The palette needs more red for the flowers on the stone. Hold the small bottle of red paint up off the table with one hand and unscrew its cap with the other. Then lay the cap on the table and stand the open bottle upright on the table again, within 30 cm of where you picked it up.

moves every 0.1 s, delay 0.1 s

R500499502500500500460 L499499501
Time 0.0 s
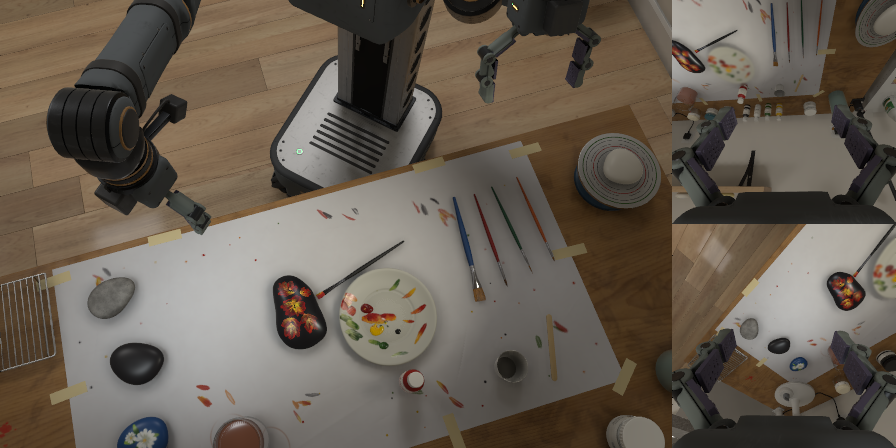C571 R444677314500600500588500452106e453645391 L564661348507590457598501520106e623648406

R499502501499505499460 L497500493498496502500
R497506498499512498460 L494502480496489506500
R495511495498520497460 L491506466493481511500
R494515491498527496460e490525490 L487509455491475515500
R493517490498531495460e489532488 L484512449490472518500
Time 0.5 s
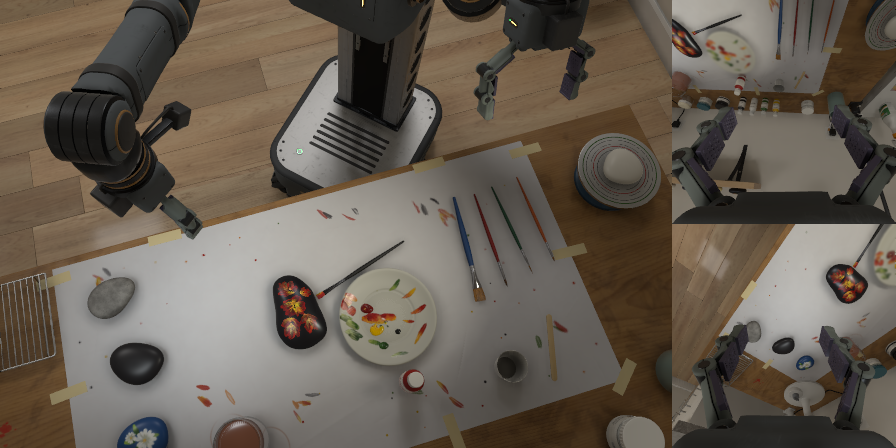C571 R443679313502600499580498441077e453646390 L563662341506589454595509531106e623648402

R493518490498533495469e488533489 L482513447489471520500
R492518492498534494500e490526491 L481515449489471522500
R492518492499534494500e491518495 L481517451489471523500e497524453
R492519492499534494500e492513497 L481519453490472524500e496529453
R492519492500534494500e492512498 L481521454491472525500e494530456
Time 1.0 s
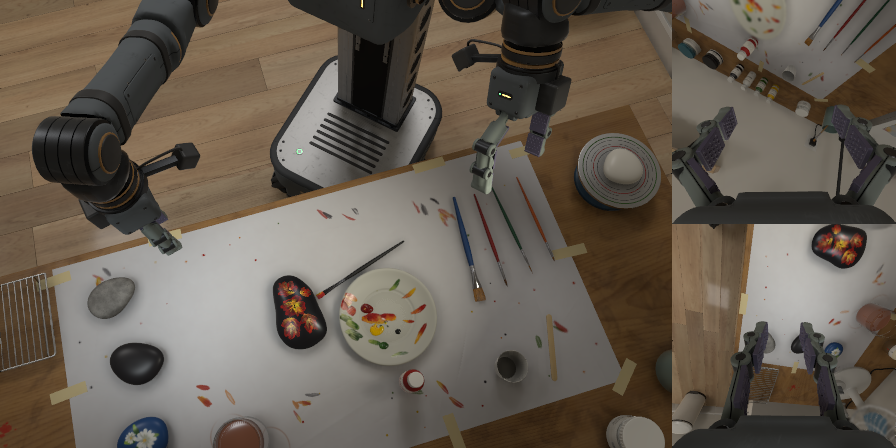C571 R440687308508599494542491410038e448657387 L556669319502583444566541563106e622654382

R492520492500534493500e493511498 L480523456492473525500
R492519493500534493500 L480524459493473526500
R492519494501534493500 L480525462493474527500e492535467
R492519495501534493500e493517498 L481526464494474527500e491542469
R492519495501534493500 L482528466494474528500e490545470
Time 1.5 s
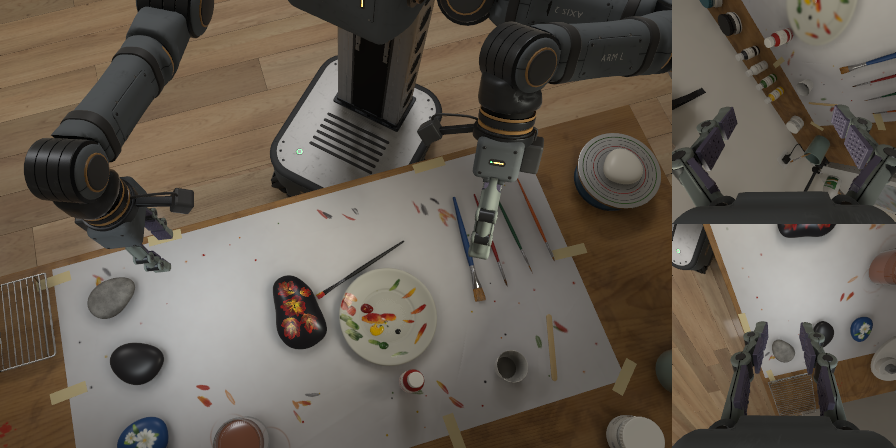C571 R438694304513599490501490401038e446661386 L549678303496578437527561574106e620662372

R492520495501534493500 L483529468495474528500e490541476
R492520495502534493500 L483530471496475528500e492533484
R492520496502534492500 L485531473497475528500e495525490
R492520497503533492500 L486532476497475528500e496523494
R492520498503533492500 L487533478497476529485e493529492
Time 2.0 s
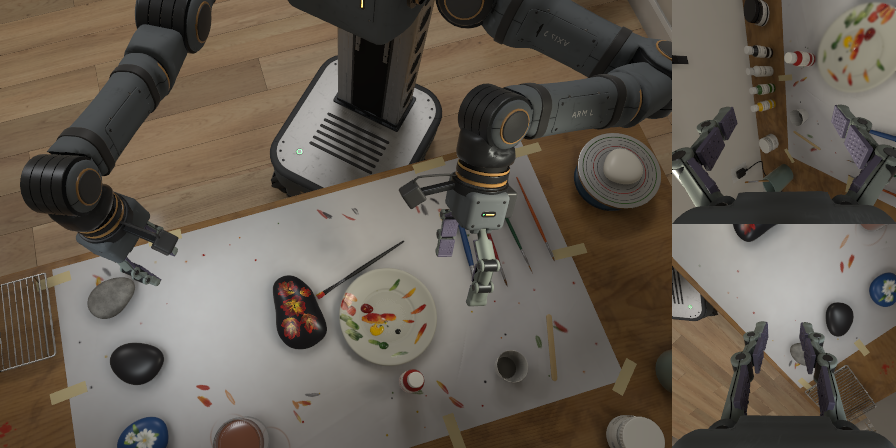C571 R435702301517597486456495410038e443669385 L542690291491572431477566572106e616676363

R491520498503533492500 L488534480498476529500e492535493
R492521498503534492500 L489535482498476529471
R492520498503534491500 L490535484499476529500
R492520499504533491500 L492536487499476529467
R492520499504533491500 L493537489499476529500
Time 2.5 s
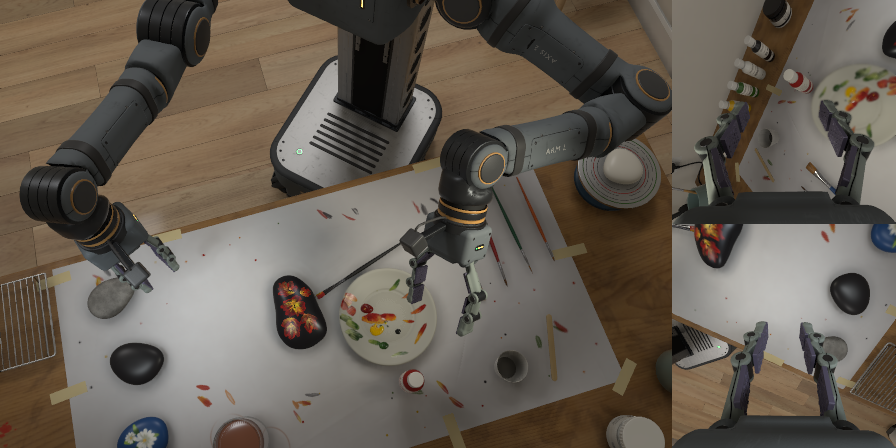C571 R431710299521596482421505439038e441677385 L538704283488566426433549555075e614689361

R491520500504533491500 L495537491499476529500
R492520500504532491500 L496537493500477529500
R492519501504530492500 L498536495500477528500
R494517501504527492500 L499533498500479525500
R494515502504523493500 L500529500500482522500
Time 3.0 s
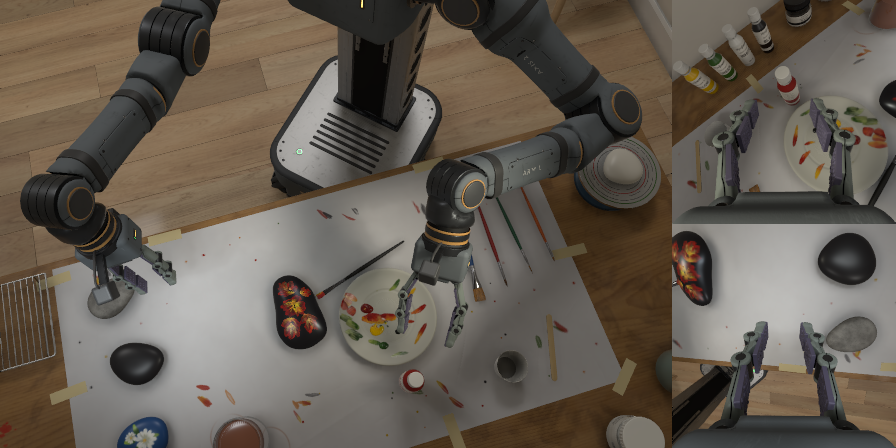C571 R428718298523595478404518478038e439685386 L536718279487561422406517529062e610704363

R496510502503517495500 L501521501500487516500
L501512501500492510500
R499501502500505499500
hold
hold
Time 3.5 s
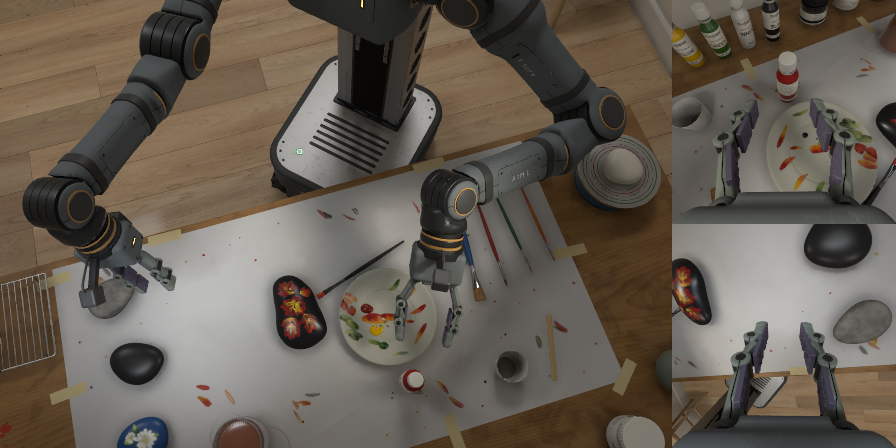C571 R427721298524594476403524496038e438688387 L536726278488559420401500515062e609712366

hold
hold
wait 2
R500499504 L501497503
hold
hold
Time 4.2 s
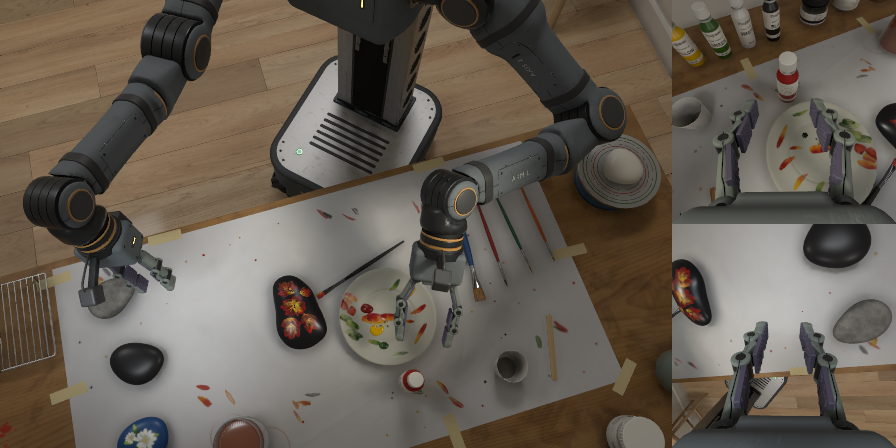C571 R427722298524594476403524496038e438689387 L536725278488559420401500514062e609712366

R500498503
hold
hold
hold
L497509488
L493520474
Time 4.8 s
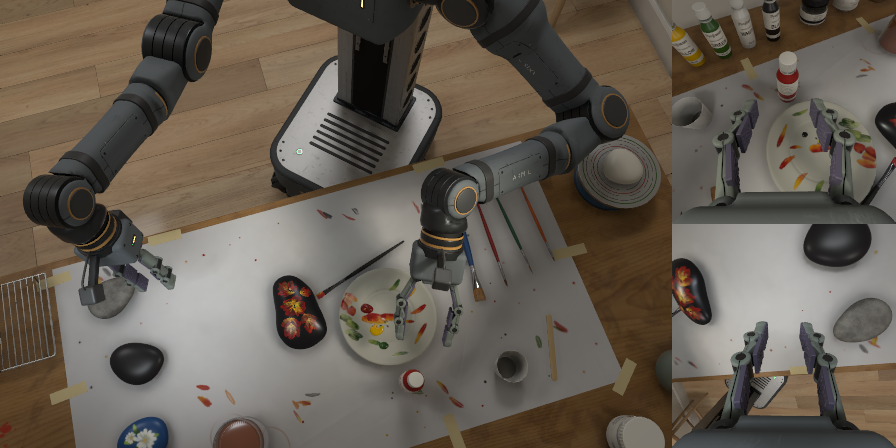C571 R427721299524594476403524497038e438690387 L536725278488559420401500515062e609711366

L490528464
L488531462
L490527467
L492522474
L495513484
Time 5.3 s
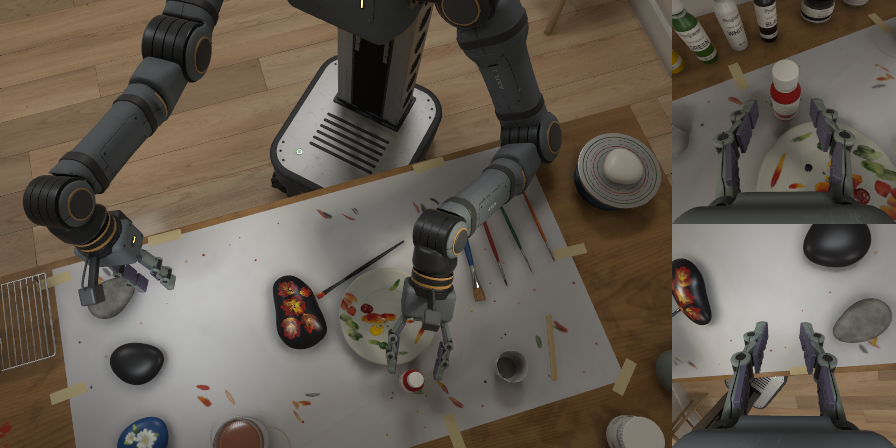C571 R427721299524594476403524496038e438690387 L533735265488559420401500514062e590732367

L502499500
R500499502 L501500499500500500500
hold
L500499501
hold
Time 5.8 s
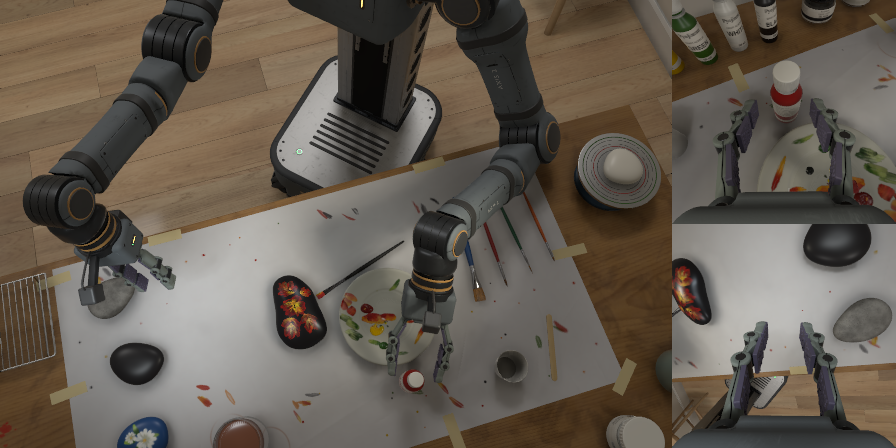C571 R427721299524594476403524497038e438690387 L533735265488559420401500515062e590732367

R500498502
R500496502 L500499501
R500493502e500492500 Le495498502
R500489502e500488500 Le495495505
R500484502e500483500 Le495491507
R500481502e500479500 L500500502e494489508
R500477502e500475500 Le493487510
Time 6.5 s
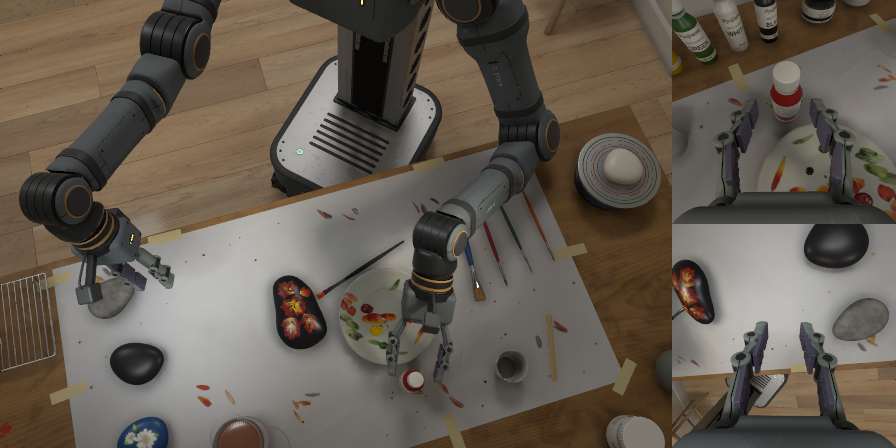C571 R427719299524594476403524497038e438688387 L533735265488559420401500514062e589731368

R500474502e499472500 Le493486511
R500472502e499471500 Le492484511
R500471503e499470500 Le492483511
R500471502e499469500 Le491482511
R500472502e499470500 Le491482510
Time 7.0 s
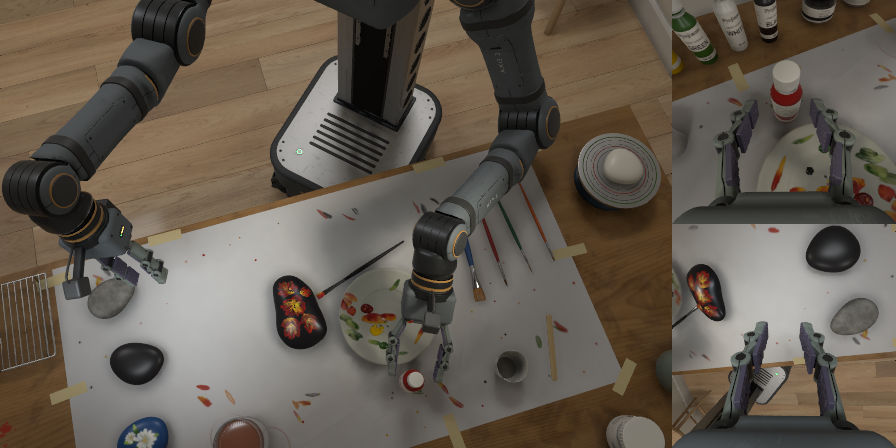C571 R427709299524594476403524496038e438678387 L533735265488559420401500514062e588725373

R500474502e499471500 Le491483509
R500476502e499474500 L500498501e492484508
R500479502e499478500 Le493486506
R500483502e499482500 Le494489505
R500487502e500486501 L500497502
